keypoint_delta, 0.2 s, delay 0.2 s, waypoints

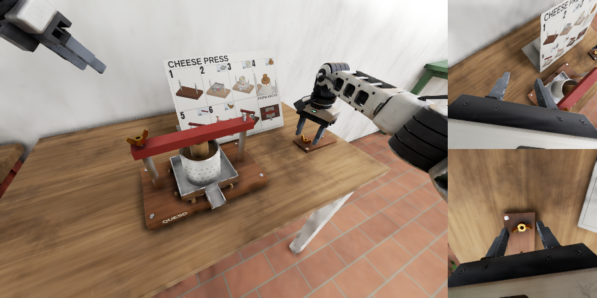R 297 353 476, -1 100 0, -56 0 83, 58. L -291 96 388, 24 82 53, 91 0 -42, 52. Base. Head 6 41. Camera 392, 0 66 75, 100 0 0

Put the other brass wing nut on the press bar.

R501505500500500498501500499 L500500500 B500500500
